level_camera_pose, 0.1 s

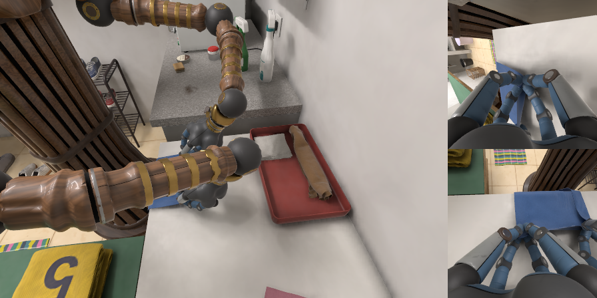R -151 562 319, -62 78 10, 56 35 75, 0, tips 0 -7 181, 11 1 183, -2 12 182, -12 3 180. L -160 570 497, -59 80 3, 54 37 76, 5, tips 0 14 174, 12 -1 174, -2 -11 174, -10 3 173. Base. Camera 1419, -4 74 68, 100 5 0
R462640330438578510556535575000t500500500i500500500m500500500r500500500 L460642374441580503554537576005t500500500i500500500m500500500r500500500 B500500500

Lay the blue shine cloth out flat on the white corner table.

R466641330437577510556536575000t500525484i463499474m502463473r533497477 L464643375440580503553537576000t500489493i482501487m501518488r515497489
